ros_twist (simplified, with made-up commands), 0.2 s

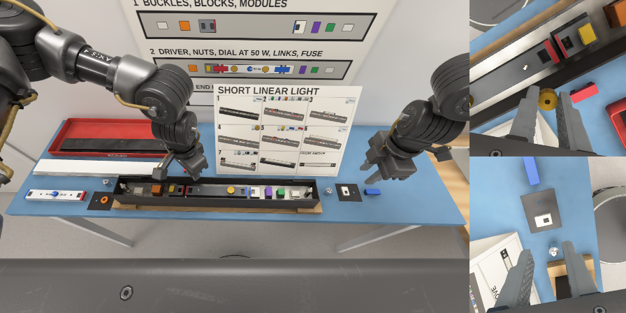R 383 -364 997, 0 0 -100, -100 2 0, 32. L 404 122 962, 0 0 -100, 69 72 0, 20. Base. Head 0 57. Camera 120 0 1495, 54 0 -84, 0 -100 0

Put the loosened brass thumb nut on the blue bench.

right_twist: {linear: {x: -0.007, y: 0.222, z: 0.002}, angular: {x: -0.01, y: -0.01, z: 0.00}}
right_gripper: {position: 0.032}
left_twist: {linear: {x: 0.095, y: 0.043, z: -0.003}, angular: {x: 0.00, y: 0.02, z: -0.62}}
left_gripper: {position: 0.010}
cmd_vel: {linear: {x: 0.000, y: 0.000}, angular: {z: 0.00}}
head: {pan: 0.00, tilt: 0.00}
